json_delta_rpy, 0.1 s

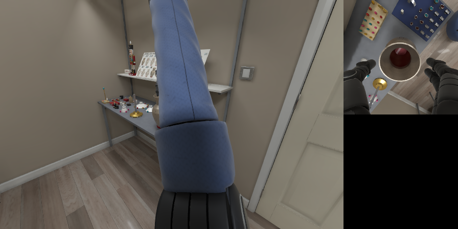R 456 -1033 1058, 0 -1 -100, -9 100 -1, 130, tips 0 -76 177, 15 76 178, -15 76 178. Base. Head -72 22. Camera 82 -97 1284, 28 -88 -39, -95 -31 0

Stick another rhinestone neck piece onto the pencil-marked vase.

{"arm": {"position": {"x": -22.5, "y": 2.2, "z": 4.7}, "rotation": {"roll": -0.9, "pitch": 0.6, "yaw": 5.3}, "grip": 0.74, "thumb": {"thumb_x": 0.0, "thumb_y": 2.2, "thumb_z": 0.2}, "index": {"index_x": 0.0, "index_y": -3.9, "index_z": 0.1}, "middle": {"middle_x": 0.0, "middle_y": -3.8, "middle_z": 0.1}}}
